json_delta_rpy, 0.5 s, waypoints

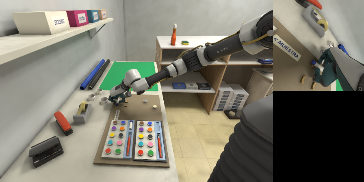R 339 -680 869, -12 -22 -97, 88 -48 0, 7, tips 18 30 106, 18 62 108, 6 43 74, -10 40 66, -21 39 60. Base. Camera 525 -3 1374, -36 -77 -52, -90 43 -1

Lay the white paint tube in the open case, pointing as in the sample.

{"arm": {"position": {"x": -0.2, "y": -0.2, "z": -1.8}, "rotation": {"roll": -0.1, "pitch": 0.0, "yaw": 0.0}, "grip": 0.03, "thumb": {"thumb_x": 0.0, "thumb_y": 1.0, "thumb_z": -0.9}, "index": {"index_x": 0.0, "index_y": -4.2, "index_z": -0.7}, "middle": {"middle_x": 0.0, "middle_y": -0.3, "middle_z": 0.0}, "ring": {"ring_x": 0.0, "ring_y": 0.0, "ring_z": 0.1}, "little": {"little_x": 0.2, "little_y": 0.0, "little_z": 0.1}}}
